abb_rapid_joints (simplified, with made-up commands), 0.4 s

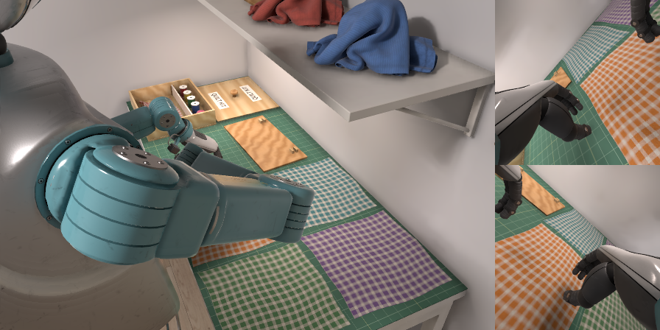R joints 58 3 -97 86 24 -88 114, 407 37 876, -7 10 -99, 93 -36 -10, 36, tips 15 22 124, 21 72 125, 4 72 125. L joints 19 24 -23 94 24 -69 1, 481 223 876, -8 10 -99, -93 36 11, 33, tips 15 -23 125, 21 -71 125, 4 -71 125. Torso joints 421. Base. Camera -85 -547 1587, 56 58 -59, 70 -71 -4
T_ROB_R: MoveAbsJ [57.8,3.4,-96.9,85.9,24.4,-88.1,114.0], v10, fine, tool0;
T_ROB_R: g_MoveTo 35.8;
T_ROB_R: Set_thumb [15.1,21.6,124.2];
T_ROB_R: Set_index [21.2,72.5,125.4];
T_ROB_R: Set_middle [4.1,72.4,124.9];
T_ROB_L: MoveAbsJ [19.2,23.8,-23.0,94.3,23.9,-69.0,0.9], v10, fine, tool0;
T_ROB_L: g_MoveTo 33.1;
T_ROB_L: Set_thumb [14.8,-23.0,124.8];
T_ROB_L: Set_index [21.4,-71.1,125.4];
T_ROB_L: Set_middle [4.4,-71.1,125.3];
Set_torso [421.3];
Set_base [0.0,0.0,0.0];

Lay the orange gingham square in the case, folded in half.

T_ROB_R: MoveAbsJ [55.2,4.2,-100.8,85.2,19.0,-91.4,117.0], v150, fine, tool0;
T_ROB_R: g_MoveTo 45.4;
T_ROB_R: Set_thumb [15.2,16.8,124.1];
T_ROB_R: Set_index [21.2,77.0,125.4];
T_ROB_R: Set_middle [4.1,77.7,124.9];
T_ROB_L: MoveAbsJ [16.5,21.7,-23.4,90.6,25.8,-58.6,-1.8], v100, fine, tool0;
T_ROB_L: g_MoveTo 46.3;
T_ROB_L: Set_thumb [14.9,-16.0,124.7];
T_ROB_L: Set_index [21.4,-77.6,125.3];
T_ROB_L: Set_middle [4.4,-77.5,125.3];
Set_base [-0.1,-0.2,0.0];
